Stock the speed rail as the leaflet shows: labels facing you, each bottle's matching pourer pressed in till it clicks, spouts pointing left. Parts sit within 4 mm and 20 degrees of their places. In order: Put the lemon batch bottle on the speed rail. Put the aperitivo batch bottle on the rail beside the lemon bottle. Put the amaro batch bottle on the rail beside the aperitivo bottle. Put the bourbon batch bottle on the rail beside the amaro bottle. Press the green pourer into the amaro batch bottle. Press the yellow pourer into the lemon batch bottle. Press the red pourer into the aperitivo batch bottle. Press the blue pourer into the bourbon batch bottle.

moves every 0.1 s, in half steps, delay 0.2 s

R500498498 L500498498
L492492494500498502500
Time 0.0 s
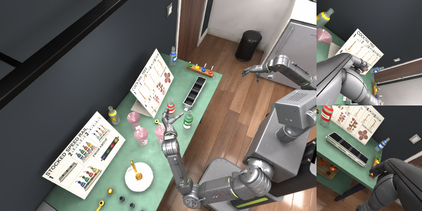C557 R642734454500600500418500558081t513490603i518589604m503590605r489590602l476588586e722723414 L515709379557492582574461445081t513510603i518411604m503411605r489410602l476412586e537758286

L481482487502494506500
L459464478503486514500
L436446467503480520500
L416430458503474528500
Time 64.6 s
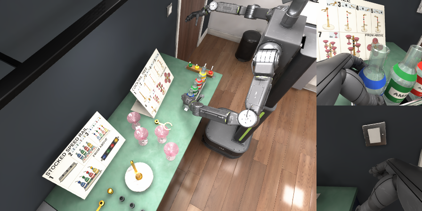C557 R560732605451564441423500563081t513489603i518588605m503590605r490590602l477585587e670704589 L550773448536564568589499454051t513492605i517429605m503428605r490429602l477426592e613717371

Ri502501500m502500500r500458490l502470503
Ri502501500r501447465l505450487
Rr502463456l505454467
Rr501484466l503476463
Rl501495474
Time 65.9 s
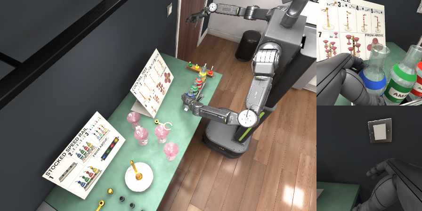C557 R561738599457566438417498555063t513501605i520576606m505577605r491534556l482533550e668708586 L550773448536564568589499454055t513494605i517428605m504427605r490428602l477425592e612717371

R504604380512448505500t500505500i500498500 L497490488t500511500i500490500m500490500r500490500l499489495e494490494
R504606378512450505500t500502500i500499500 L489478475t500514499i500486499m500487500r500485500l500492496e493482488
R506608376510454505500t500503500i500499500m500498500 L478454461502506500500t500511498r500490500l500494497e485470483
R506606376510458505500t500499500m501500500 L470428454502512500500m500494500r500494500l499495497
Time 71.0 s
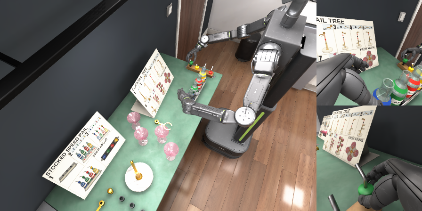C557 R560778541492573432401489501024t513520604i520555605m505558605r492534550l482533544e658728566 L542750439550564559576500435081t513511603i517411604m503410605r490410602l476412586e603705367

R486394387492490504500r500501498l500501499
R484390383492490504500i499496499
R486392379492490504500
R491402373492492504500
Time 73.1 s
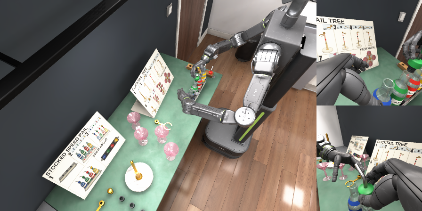C557 R559741465494567426402483493023t513520604i520554605m505558605r492535547l482535543e643732545 L542750439550564559576500435081t513511603i517411604m503410605r490410602l476412586e602705367

R500516502
R502514500
R504512500
R504508500
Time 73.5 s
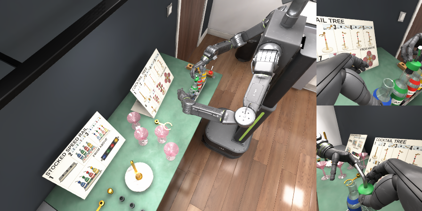C557 R558743466494567426401485494023t513520604i520554605m505558605r492535547l482535543e644732544 L542750439550564559576500435081t513511603i517411604m503410605r490410602l476412586e602705367

hold
hold
hold
hold
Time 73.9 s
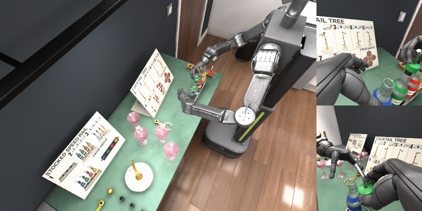C557 R558745466494567426401485494023t513520604i520554605m505558605r492535547l482535543e644732544 L542750439550564559576500435081t513511603i517411604m503410605r490410602l476412586e602705367

R502510500500502500500t501522493i499493498m500486494r500501500
R502522500t502530488i498489496m500482492
R504530500502502504500
R506528500501500510500t503531487i498487495m499480491
R506526502499500512500
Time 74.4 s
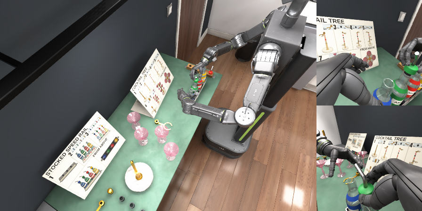C557 R558747465493567426401485495021t513521604i520553605m506558605r492536547l482535543e645733543 L542750439550564559576500435081t513511603i517411604m503410605r490410602l476412586e602705367

R506522502499500512500
R506524502
R504524500
Rt500529488i497484495m498481493
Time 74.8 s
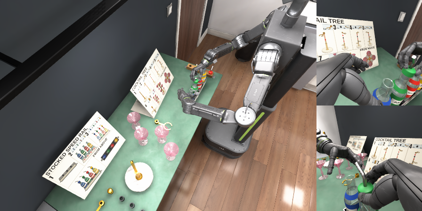C557 R559749466489566426403478495021t516523604i521554605m507559605r492536547l482535543e647734543 L542750439550564559576500435081t513511603i517411604m503410605r490410602l476412586e602705367

R502522498
hold
hold
R502508500502500498500t499522492i496488496m499485495
R502498500500500500500t499508498i499496499m499495499
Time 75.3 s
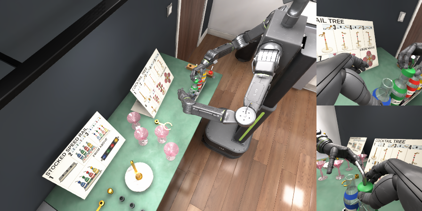C557 R559750466488566426403477495021t517523604i522555605m506559606r492536547l482535543e647734543 L542750439550564559576500435081t513511603i517411604m503410605r490410602l476412586e602706367

R502496500t500499500i500501500m500501500
Rt500499500
Rt500498500i500502500m500502500
R506496504t500498500i500502500m500502500
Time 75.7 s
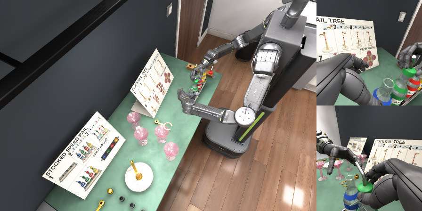C557 R558749466488566426403477495024t517521604i522556605m506561606r492536547l482535543e647735543 L542750439550564559576500435081t513511603i517411604m503410605r490410602l476412586e602706367

R507486516t499495500i500507500m500505499r500499501l500500501e499492516
R508476532t497489500i499513500m500509499r500499504l501498502e500486532
R505464566502500498500t497487500i498515500m499511499r500499503l500498504e499472560
R501460598504498498500t497490501i498510500m499507500r500498503l500499503
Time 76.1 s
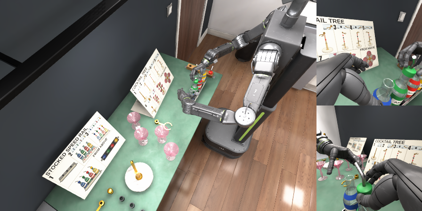C557 R559748468488566426403477495035t516516604i522563605m506566606r492535548l482534544e648734546 L542750439550564559576500435081t513511603i517411604m503410605r490410602l476412586e602705367

R497474626508492496500r500499504l500500502
R497494642508488494500t498498500l500500501
R502518648510484493500r500500503l500500501
R512536649508482492500l500500501
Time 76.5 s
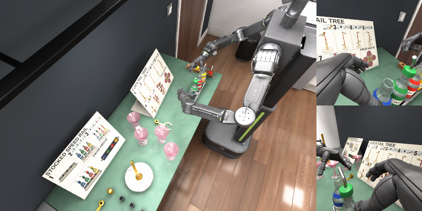C557 R559744485491569428403479492053t513506605i520572605m505573606r492534553l482533547e648726560 L542750439550564559576500435081t513511603i517411604m503410605r490410602l476412586e602705367

R525552643506482492500r500500502l501500501
R533562638504480494500r500500501l501500501
R537572632504482494500l501499502
R539580628502482494500l500500501
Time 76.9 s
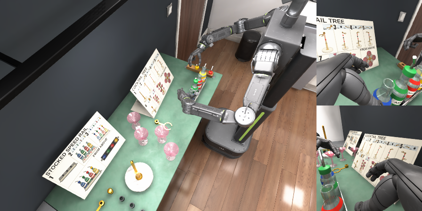C557 R562752509501572431403484482054t513506604i520572605m505573606r492534555l482533548e653719572 L542750439550564559576500435081t513511603i517411604m503410605r490410602l476412586e603705367

R540588624502484494500l500500502
R536592620502486496500
R532592610504488498500l500500501
R529588596504492498500
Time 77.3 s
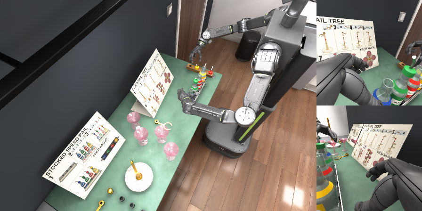C557 R568765529510573432405488473054t513506604i520572605m505573606r492534555l482533550e657721572 L542750439550564559576500435081t513511603i517411604m503410605r490410602l476412586e603705367

R524576571504494498500
R520560547502496498500
R513536525
R507518510
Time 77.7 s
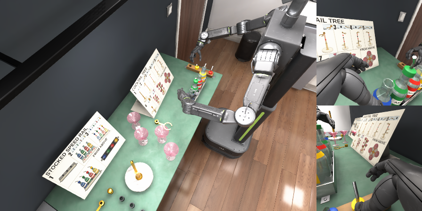C557 R572778542513573434406489469054t513506604i520572605m505573606r492534555l482533550e655723569 L542750439550564559576500435081t513511603i517411604m503410605r490410602l476412586e603705367

hold
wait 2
R504508494t500503500i500497500m500497500
R507518484t500506500i500495500m500495500
R509532472m500495500
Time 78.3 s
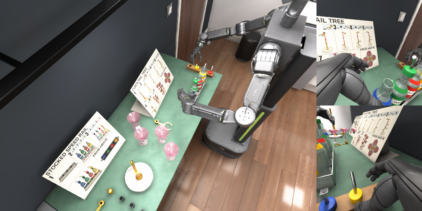C557 R572781544514574434406489468054t513506604i520572605m505573606r492534555l482533550e654724568 L542750439550564559576500435081t513511603i517411604m503410605r490410602l476412586e603705367

R512540467502498500500t500505500i500495500m500495500
R512540467t500504500i500495500m500495500
R509532472t500504500i500495500m500494500
R507520482t500504500i500495500m500494500
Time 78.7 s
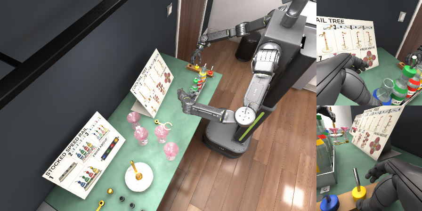C557 R573786540515574434406490468042t513512604i520567605m505567606r492534555l482533550e654726565 L542750439550564559576500435081t513511603i517411604m503410605r490410602l476412586e603705367

Rt500504500i500494500m500494500
Rt500504500i500494500m500494500
Rt500504500i500494500m500494500
R502498500t500504500i500494500m500499499
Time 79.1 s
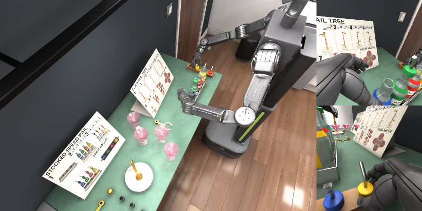C557 R574789537515574435406490467030t513517604i520560605m505560606r492534555l482533550e654727563 L542750439550564559576500435081t513511603i517411604m503410605r490410602l476412586e602705367

Rt500501500i499498500m500497499
Rt500507499i499496499m500495498r500500499l500500499
Rt501513497i499494498m500492498r500500497l501500498
Rt501511498i499495498m500494498
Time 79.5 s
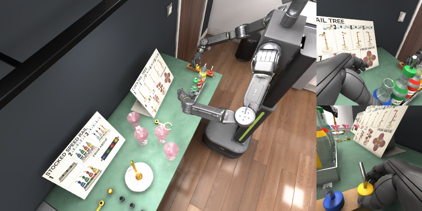C557 R574789537515574435406490467027t513518605i520557606m505558606r492534555l482533550e654727563 L542750439550564559576500435081t513511603i517411604m503410605r490410602l476412586e603705367

Rt501511498i499494499m500493498l501500498
Ri499494499r500500498l500500498
Rr500500498l500500498
R504490500r500500498l500500498
R504474500
R504456500r500500498l500500498
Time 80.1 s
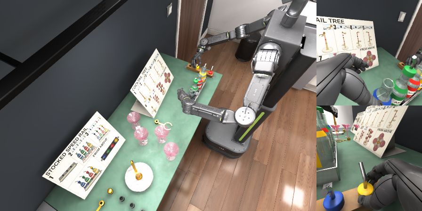C557 R574789537515574435406490467025t513519604i520556606m505557606r492534552l482533547e654727563 L542750439550564559576500435081t513511603i517411604m503410605r490410602l476412586e603705367

R504442500
R504424494e526478541
R505404482500498502500i499496499r500501498l500501499e528472548
R506384470498496504500t501513497i499496499m500492498e525466549
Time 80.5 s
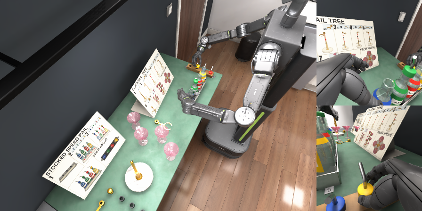C557 R574783536515574435406490467024t513519605i520555606m505557606r492533549l482533545e657726568 L542750439550564559576500435081t513511603i517411604m503410605r490410602l476412586e603705367

R506366464494494504500t501514496i499495498m500492497l500501499e518462547
R506358454490492503500t501516496i499494498m500491497r499501499l500501499
R507362438490492501500
R510376416490492501500
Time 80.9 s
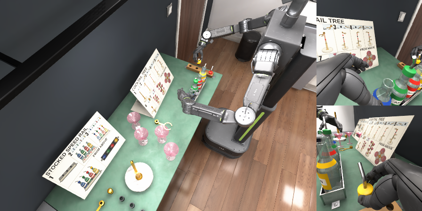C557 R574764532515574435407488466024t513520604i520555605m505557606r492534548l482534544e661720576 L542750439550564559576500435081t513511603i517411604m503410605r490410602l476412586e602705367

R512396392490492501500r500501499
R516422379490492501500
R517444375
R516468389494496500500e473504483
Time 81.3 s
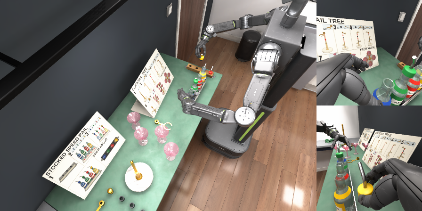C557 R575745518517571432409485462023t513520604i520554605m505557606r491535547l482535543e660717578 L542750439550564559576500435081t513511603i517411604m503410605r490410602l476412586e602705367

R512490417e479508483
R509504448496498502500e487508485
hold
hold
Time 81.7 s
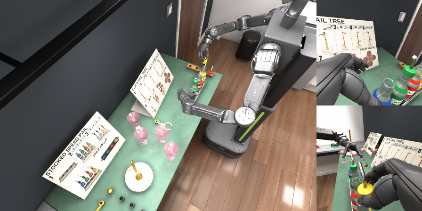C557 R577740502518569430409485461023t513520604i520554605m505557606r492536547l482535543e656717576 L542750439550564559576500435081t513511603i517411604m503410605r490410602l476412586e602705367

hold
R504500500500500500500
hold
hold
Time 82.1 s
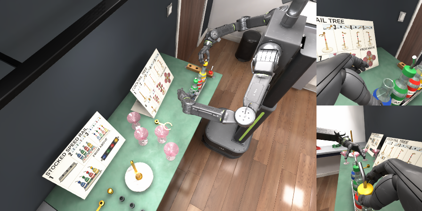C557 R577741499518569430410484460023t513520604i520554605m505557606r492536547l482535543e656718574 L542750439550564559576500435081t513511603i517411604m503410605r490410602l476412586e602705367

R502504502500502498500
R502510502502504498500
R502514502
R502514502500504498500
R502514502
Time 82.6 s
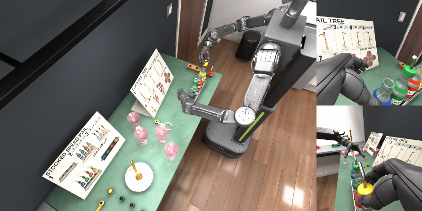C557 R577742499518569430409485461023t513520604i520554605m505557606r492536547l482535543e656718574 L542750439550564559576500435081t513511603i517411604m503410605r490410602l476412586e602705367

R502512500
R502508500500500500500
Rt500515496i500496499m499490496r500501500
hold
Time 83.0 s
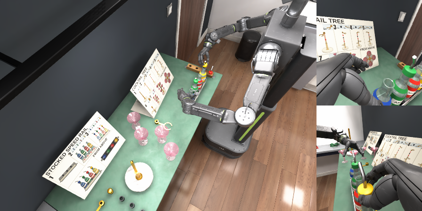C557 R577745499518568429408485463023t513520604i520554605m505557606r492536547l482535543e656719574 L542750439550564559576500435081t513511603i517411604m503410605r490410602l476412586e602705367

hold
hold
R504510502t500523493i499493498m500486494
R504522502500500502500t502530488i498489496m500482492
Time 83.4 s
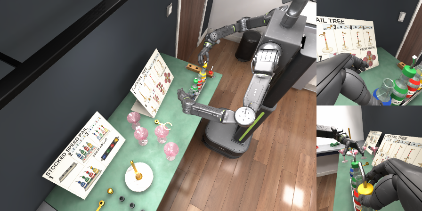C557 R577745499518569430409485462023t513520604i520554605m504557606r492536547l482535543e656719574 L542750439550564559576500435081t513511603i517411604m503410605r490410602l476412586e602705367

R506530502500500506500t502531487i498489496m500481491
R506530502497500510500t502531487i498488496m500480491
R506526502495500510500
R506524502495500510500
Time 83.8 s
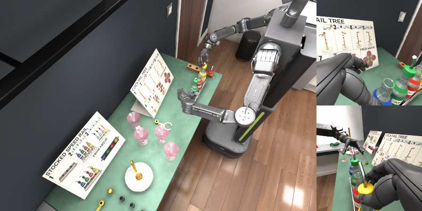C557 R577749499516569429409483462021t513522604i521553605m504558606r492536547l482535543e658721573 L542750439550564559576500435081t513511603i517411604m503410605r490410602l476412586e602705367

R506524500
R504526500t501530488i496485495m500480492
hold
hold
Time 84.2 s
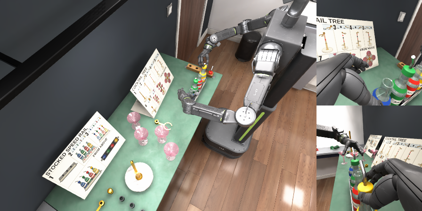C557 R577750500513568427410477463020t517523603i522554605m505558606r492536547l482535543e659723571 L542750439550564559576500435081t513511603i517411604m503410605r490410602l476412586e602705367

hold
hold
R504510498502500498500t499522492i497487496m498484494
R504498500500500500500t499508498i499496499m499494498
R504496500t500499500i500501500m500501500
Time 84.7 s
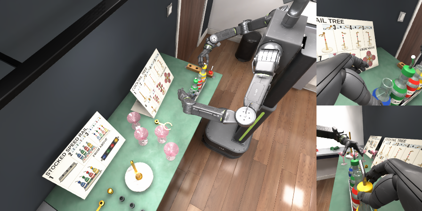C557 R577750500512567427410477463021t517523604i522555605m506559606r492536547l482535543e660723571 L542750439550564559576500435081t513511603i517411604m503410605r490410602l476412586e602705367

Rt500499500i500502500m501501500
Rt500499500i500502500m501502500
R504496502t500498500i500503500m501502500
R503488514t499495500i500507500m500505499r500499501l500500501
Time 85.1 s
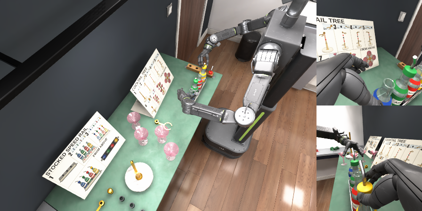C557 R577749500512567427410477463025t517521604i523556605m506561607r492536547l482535543e660724571 L542750439550564559576500435081t513511603i517411604m503410605r490410602l476412586e602705367

R501474528502502500500t497489500i498512500m499509499l501498502
R505450548504510494500t497486500i498514500m499511499r500498505l500499504
R515426565507522488500t497489500i498510500m499508499r500499503l500499503
R526404577507534480500t498494500r500499503
